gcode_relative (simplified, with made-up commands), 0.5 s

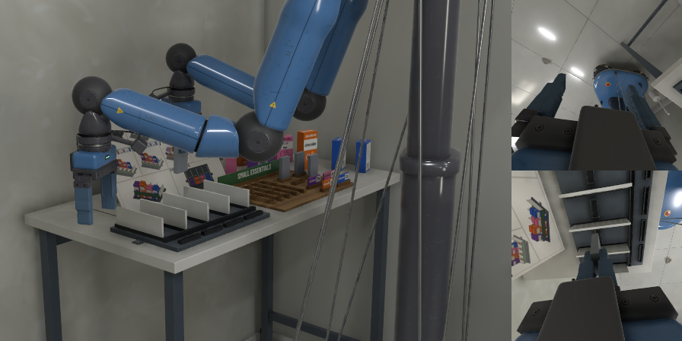R 499 -161 194, 4 -5 -100, -93 37 -6, 11. L 494 328 176, 0 0 -100, 0 -100 0, 94. Base. Camera -177 1686 640, 24 -94 -25, -97 -25 0

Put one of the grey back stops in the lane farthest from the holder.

T1 G91 G1 X41.1 Y79.6 Z-63.4 A1.8 B2.0 C-1.9 S5.9
